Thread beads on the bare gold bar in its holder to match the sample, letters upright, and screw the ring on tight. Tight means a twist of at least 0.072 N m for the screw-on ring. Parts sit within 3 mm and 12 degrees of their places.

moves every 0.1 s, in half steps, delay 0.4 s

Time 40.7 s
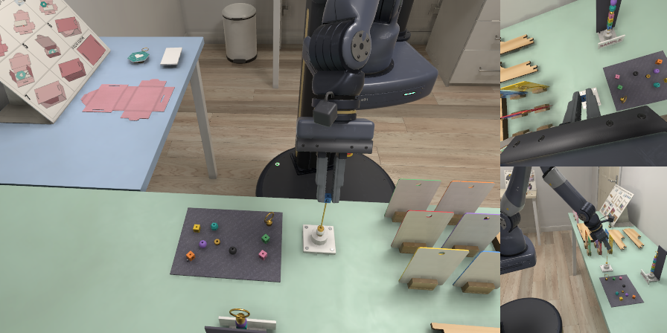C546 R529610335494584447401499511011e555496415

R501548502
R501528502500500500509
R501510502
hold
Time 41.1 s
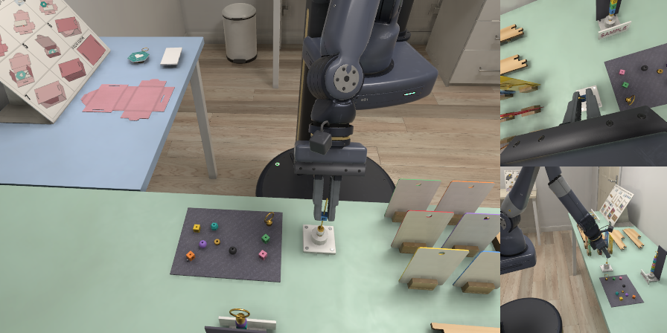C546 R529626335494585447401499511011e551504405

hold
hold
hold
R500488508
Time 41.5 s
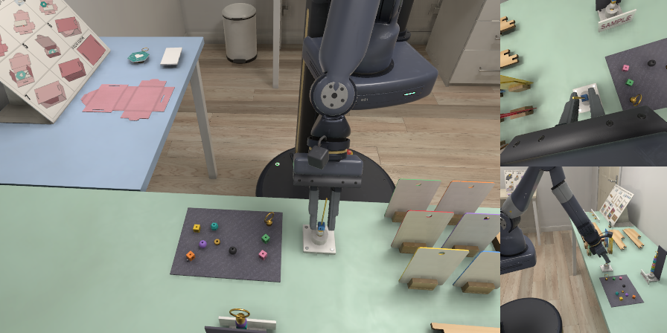C546 R529629335494585447401499511020e549506402

R501474516498500501500
R502454529
R501442539498502501500
R485448534496512501500
R463460521493524498500
R437468506488536493500
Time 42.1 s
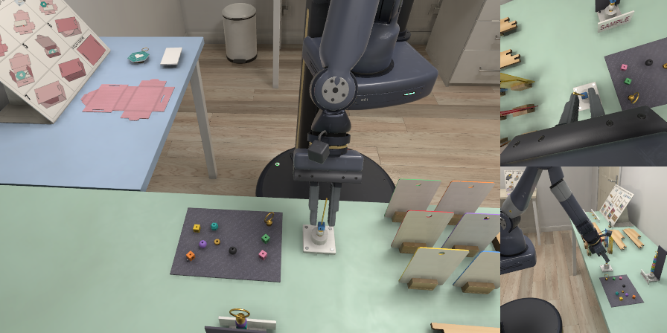C546 R529626338493584446401499511020e551502407

R419468495483544491500
R417476487488546501500
R430492483496544516500
R454522484501538512500
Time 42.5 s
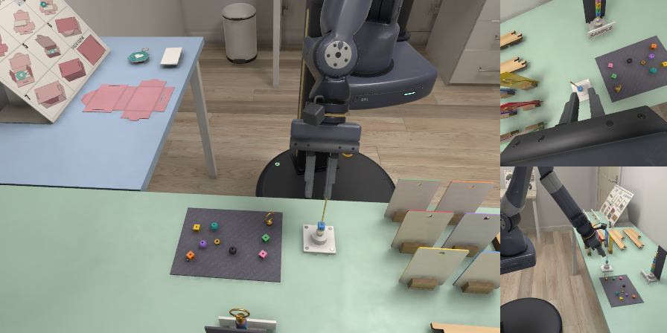C546 R526616343489582445402500520020e553496415

R470552490504530501500
R484568494507522496500
R495568497507516496500
R500554500507512496500
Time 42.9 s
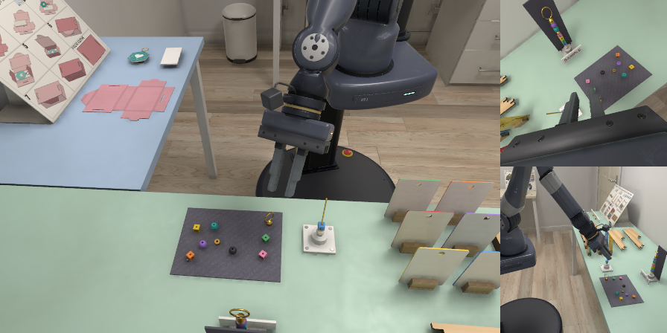C546 R508612341466577446416501554020e550499412

R501536502505508496500
R501518502
hold
hold
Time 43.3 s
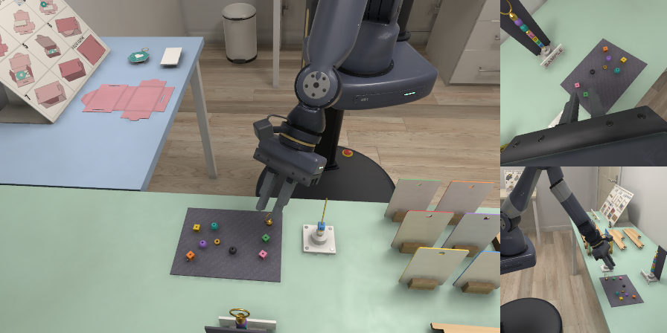C546 R505627340461580455425500566020e547507402

hold
R498508494
R494520487
R493532483
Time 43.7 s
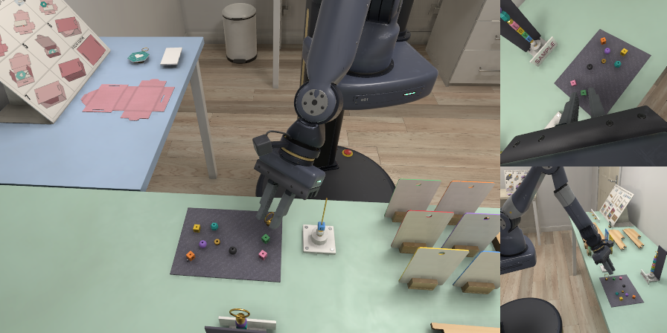C546 R505630340461582458427500568020e546509400

R493538483
R495534489
R499524496
R501510502
R501502502
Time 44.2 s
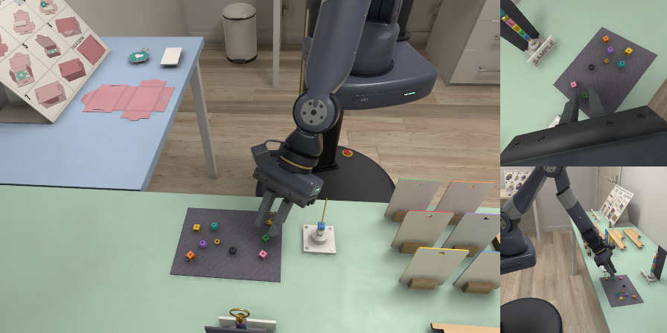C546 R504634337461582458427500568020e545512397

hold
R500500500500500500488
hold
R501498502
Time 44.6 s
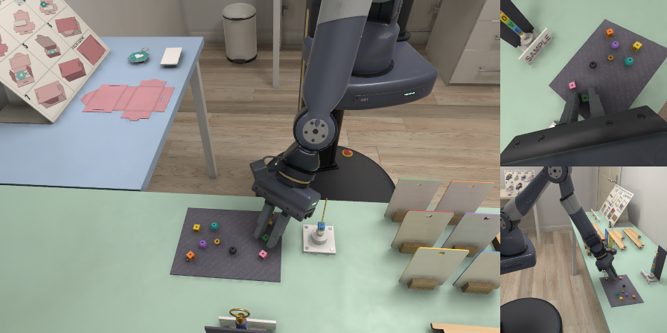C546 R503640336461582458427500568020e543517394

hold
hold
hold
hold
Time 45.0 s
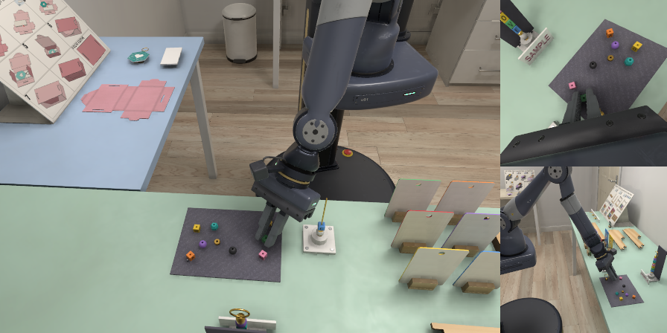C546 R503640335461582458427500568011e543517393

hold
R499500502
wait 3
R500490500
R502476501499498502500
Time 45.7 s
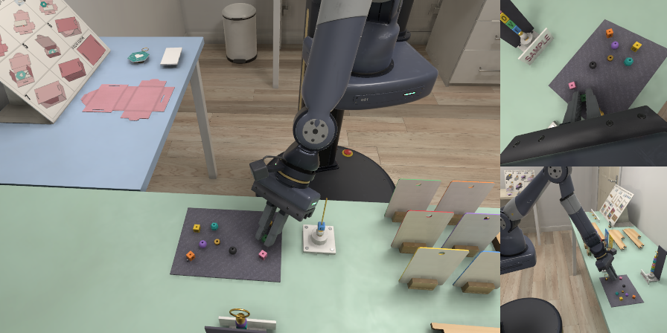C546 R503640336461582458427500568011e543517394

R514452504498486507500
R528430509499474511500
R541420513498464501500
R551418516499458488500
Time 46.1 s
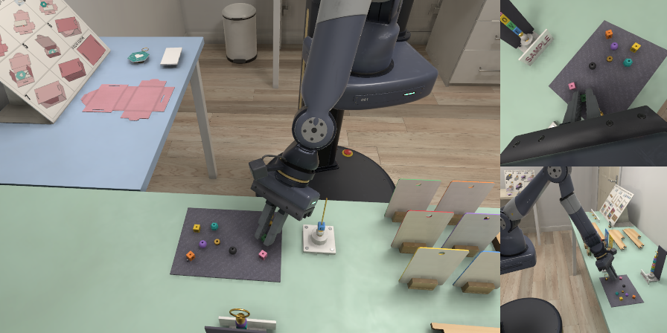C546 R503638336461581457426500568011e543515395

R556418519499456490500
R560420520499458496500
R562432513500460500500
R558444506502462501500
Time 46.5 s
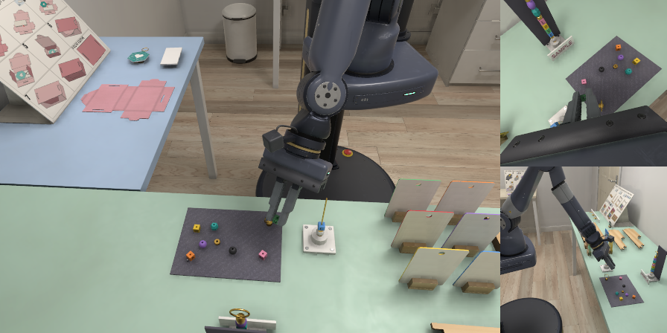C546 R510624338469580449414499551011e547506403

R546466499503472503500
R530484495502482501500
R517496495
hold
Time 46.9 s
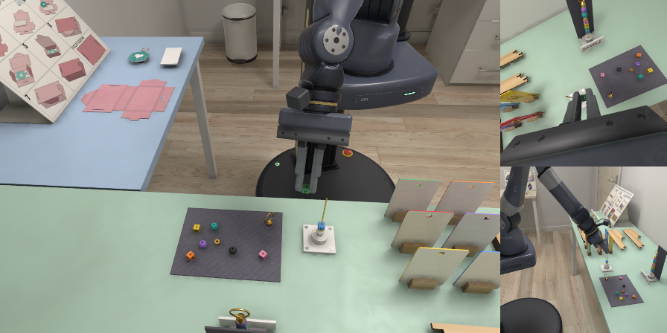C546 R524607341489581442402500519011e555493420

hold
hold
R500498494
R502500487
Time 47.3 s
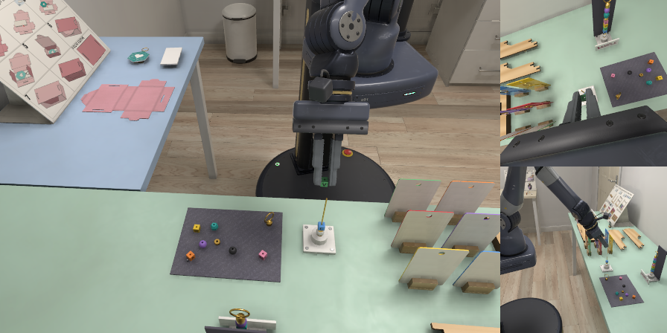C546 R529605340493582443401499511011e556492421

R504502484
R503502482
R502504487
R502506491
R501506496
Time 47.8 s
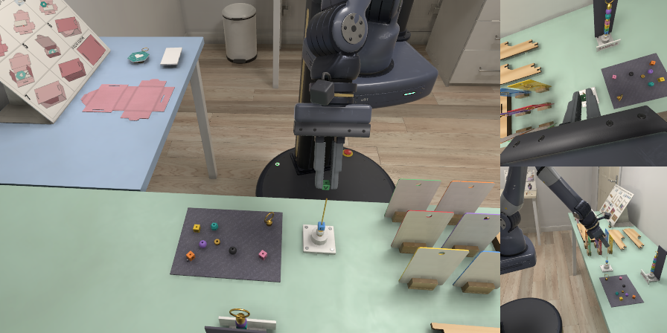C546 R529605338493582442401500511011e556493420

R502508499
R501510502
R501512502
R500516500
